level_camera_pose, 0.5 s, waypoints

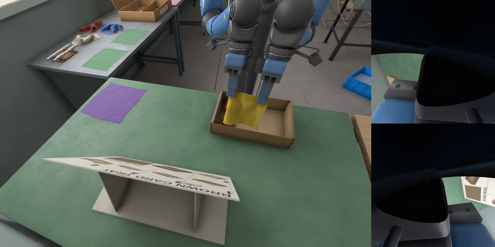R 117 377 437, -10 96 -28, -42 -29 -86, 3. L 202 377 396, -16 96 -25, 42 29 86, 4. Base. Camera 578, -7 76 64, 100 9 0
R529594359490596472458471414003 L550594349484596475542529586004 B500500500

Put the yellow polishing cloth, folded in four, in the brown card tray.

R529594359490596472458471414000 L550594349484596475542529586001 B470511574
